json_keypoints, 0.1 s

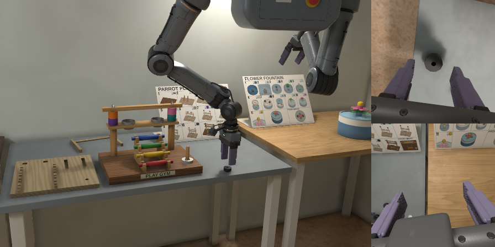R 408 -257 435, 47 17 -87, 34 -94 0, 94. L 176 90 55, 0 0 -100, 98 18 0, 58. Base. Camera -1194 557 615, 94 -19 -28, -19 -98 3
{"right": {"points": [351.9, -277.0, 538.8, 388.9, -203.1, 434.7, 427.8, -310.2, 435.0]}, "left": {"points": [175.6, 90.8, 174.9, 214.3, 97.3, 55.0, 137.4, 83.6, 54.9]}, "base": [0.0, 0.0, 0.000]}

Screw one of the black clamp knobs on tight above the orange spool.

{"right": {"points": [352.0, -276.9, 538.8, 389.0, -203.1, 434.8, 428.0, -310.2, 435.0]}, "left": {"points": [177.3, 90.7, 151.8, 216.0, 97.3, 31.9, 139.1, 83.6, 31.8]}}
